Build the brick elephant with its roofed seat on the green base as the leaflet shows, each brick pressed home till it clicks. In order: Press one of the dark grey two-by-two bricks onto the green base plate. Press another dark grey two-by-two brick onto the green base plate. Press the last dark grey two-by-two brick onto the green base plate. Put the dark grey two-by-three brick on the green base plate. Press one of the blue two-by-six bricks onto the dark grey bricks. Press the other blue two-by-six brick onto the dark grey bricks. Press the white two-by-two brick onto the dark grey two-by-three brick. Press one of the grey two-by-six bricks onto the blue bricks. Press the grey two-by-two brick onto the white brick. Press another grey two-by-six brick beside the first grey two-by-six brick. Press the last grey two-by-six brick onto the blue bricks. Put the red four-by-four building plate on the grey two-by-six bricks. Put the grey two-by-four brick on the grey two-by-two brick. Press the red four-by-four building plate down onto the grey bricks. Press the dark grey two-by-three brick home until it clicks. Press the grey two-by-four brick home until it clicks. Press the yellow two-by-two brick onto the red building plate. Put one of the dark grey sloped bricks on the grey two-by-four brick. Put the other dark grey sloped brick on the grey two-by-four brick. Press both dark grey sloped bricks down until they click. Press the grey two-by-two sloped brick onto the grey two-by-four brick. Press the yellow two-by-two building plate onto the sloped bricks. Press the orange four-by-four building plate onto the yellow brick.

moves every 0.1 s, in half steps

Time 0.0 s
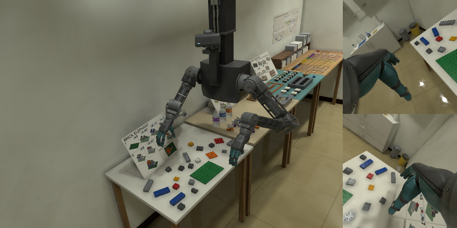C526 R475712596500600500432500426096t515488623i521606624m504606625r487607622e483709693 L568716545499600500568500573096t515512623i521394624m504394625r487393622e659704602

hold
R500494500 L500494500
R500480500e500482500 L500480500e500482500
R500462500e500464500 L500462500e500464500
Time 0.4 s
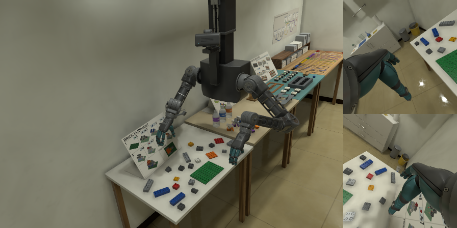C526 R475710596500600500432500426096t515488623i521606624m504606625r487607622e483708693 L568713545499600500568500573096t515512623i521394624m504394625r487393622e659704602

R499450498e500452500 L499450498e500452500
R500454500e500454500 L500454500e500454500
R500462500e501458502 L500462500e501456502
R500476500e501472504 L500476500e501470504
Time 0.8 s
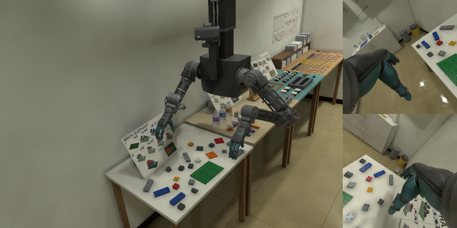C526 R474701596500600500433500426096t515488623i521606624m504606625r487607622e483699693 L568704545499600500568501573096t515512623i521394624m504394625r487393622e659694602

R500492500 L500492500
hold
hold
hold
hold
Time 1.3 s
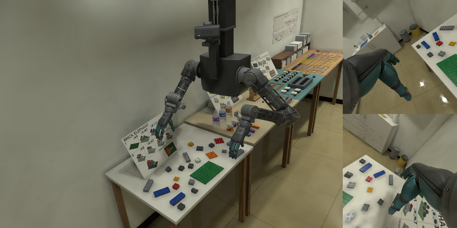C526 R474700596500600500432500426096t515488623i521606624m504606625r487607622e483697694 L568704545499600500568500573096t515512623i521394624m504394625r487393622e659693602

hold
R501496498501498502500
R502486493500496506500
R505472488499492511500
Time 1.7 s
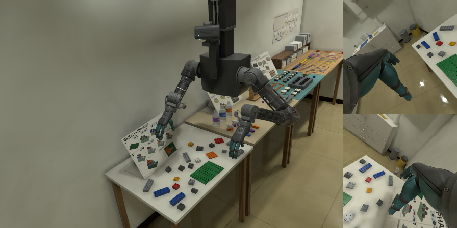C526 R475699595497600500434498425096t515488623i521606624m504606625r487607622e483697693 L568704545499600500568500573096t515512623i521394624m504394625r487393622e659693602

R505456482499490517500
R508442477499486525500
R510428472499482532500
R516414468499478538500
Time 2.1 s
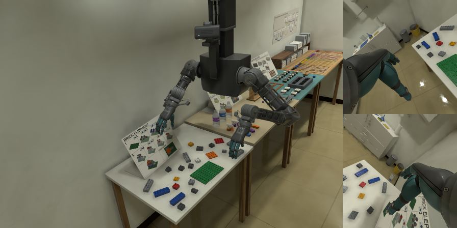C526 R476686591479598498444486418096t515488623i521606624m504606625r487607622e481691688 L568704545499600500568500573096t515512623i521394624m504394625r487393622e659693602

R517402468499478544500
R524390468500478550500
R528380469502478556500
R535370471502478562500e484414461
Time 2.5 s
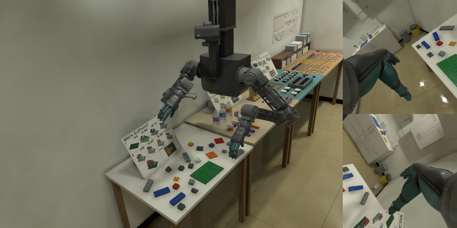C526 R479663584446584492465470411096t515488623i521606624m504606625r487607622e478678680 L568704545499600500568500573096t515512623i521394624m504394625r487393622e659693602

R539364478502480568500e485404463
R545358484503482572500e490400466
R553354488504486576500e500400466
R561354494505488578500e504394472
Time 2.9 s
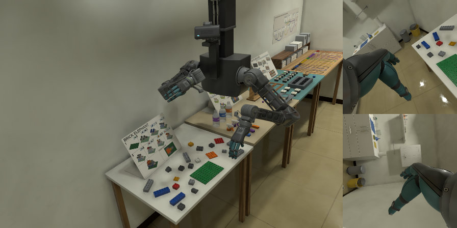C526 R488633581413547485494461408096t515488623i521606624m504606625r487607622e476659673 L568704545499600500568500573096t515512623i521394624m504394625r487393622e659693602

R565356501505494580500e506394479
R569360508504498582500e512396484
R575364515504504582500e519392488
R579372520501508581500e520394496
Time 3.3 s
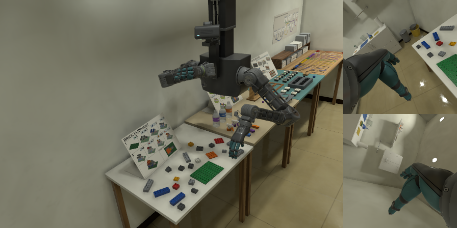C526 R502603583401493486516466407096t515488623i521606624m504606625r487607622e479637669 L568704545499600500568501573096t515512623i521394624m504394625r487393622e659692602

R581382526500512577500e525398501
R580394530499516573500e527404507
R579404533497518572500e530410510
R577414533495520568500e531418512
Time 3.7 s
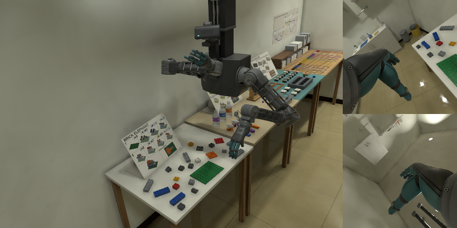C526 R519580589417444497521474406096t515488623i521606624m504606625r487607622e484617670 L568704545499600500568500573096t515512623i521394624m504394625r487393622e659693602

R575426534496522562500e531426514
R569438534493522554500e532434516
R561450530494520548500e530442516
R554456528494518542500e528450517
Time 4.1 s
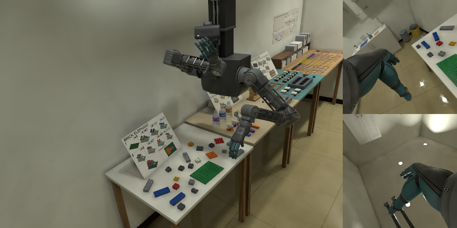C526 R533567596444418511516477404096t515488623i521606624m504606625r487607622e491604673 L568704545499600500568500573096t515512623i521394624m504394625r487393622e659693602

R547464524494516535500e523458514
R537474518494514529500e521468513
R527482513496510520500
R517490509496506514500
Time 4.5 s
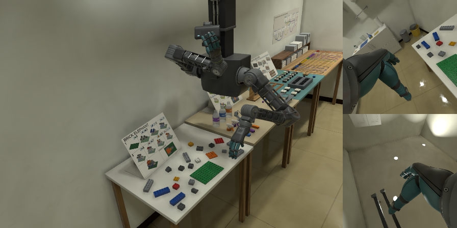C526 R540562600461410518512475404096t515488623i521606624m504606625r487607622e495597676 L568704545499600500568500573096t515512623i521394624m504394625r487393622e659693602

R510494505498504507500
hold
hold
hold
B504500500
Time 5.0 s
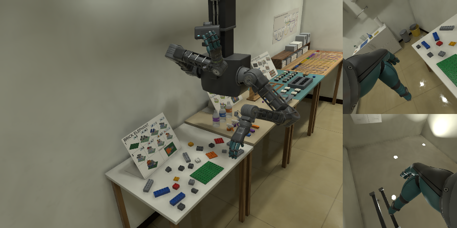C526 R541561601463409519511475404096t515488623i521606624m504606625r487607622e495596676 L568704545499600500568500573096t515512623i521394624m504394625r487393622e659693602

B514500500
B530500500
B545500500
B556500500
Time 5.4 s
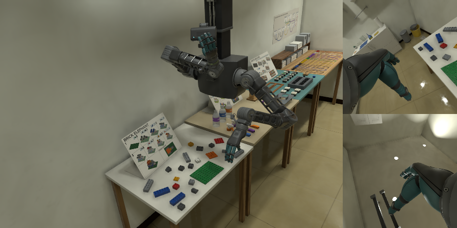C526 R533562591463409519511475404096t515488623i521606624m504606625r487607622e489596669 L559704536499600500568501573096t515512623i521394624m504394625r487393622e652693595

B562500500
B562500500
B557500500
B547500500
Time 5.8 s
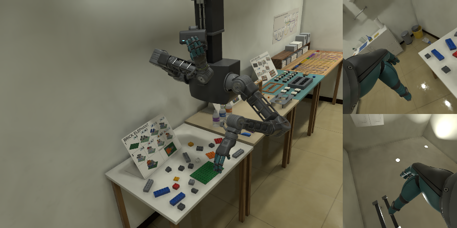C526 R516561573463409519511475404096t515488623i521606624m504606625r487607622e472596651 L542704518499600500568501573096t515512623i521394624m504394625r487393622e635693577

B533500500
B517500500
hold
hold
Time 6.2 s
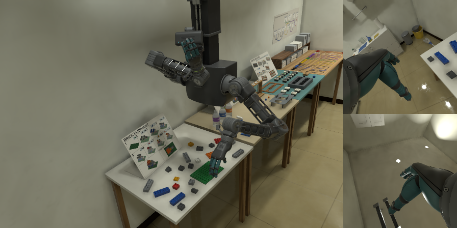C526 R511561569463409519511475404096t515488623i521606624m504606625r487607622e466596644 L538704513499600500568500573096t515512623i521394624m504394625r487393622e629693570

hold
hold
hold
hold
hold
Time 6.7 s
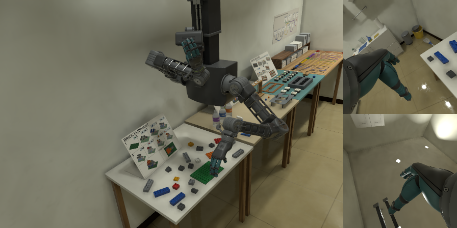C526 R512561569463409519511475404096t515488623i521606624m504606625r487607622e466596644 L539704513499600500568500573096t515512623i521394624m504394625r487393622e629693570

hold
Li501500500r500513502
Li502500500m501500500r501546492
Lm502500500r502561468
Li502500500r502550450
